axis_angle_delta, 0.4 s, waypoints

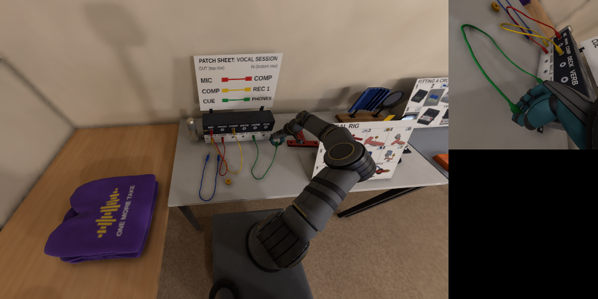R 526 -188 60, 6 -24 -97, 37 91 -20, 10, tips 13 28 104, 18 50 104, 4 51 105. Base. Head -5 52. Camera 15 151 701, 61 -5 -79, -9 -100 0

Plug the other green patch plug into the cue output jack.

position: 0.0 4.6 6.6; rotation: -0.26 0.11 0.96 19.0; gripper: 0.0; thumb: 0.1 0.9 -0.3; index: 0.0 -0.7 -0.2; middle: 0.0 -0.4 -0.1
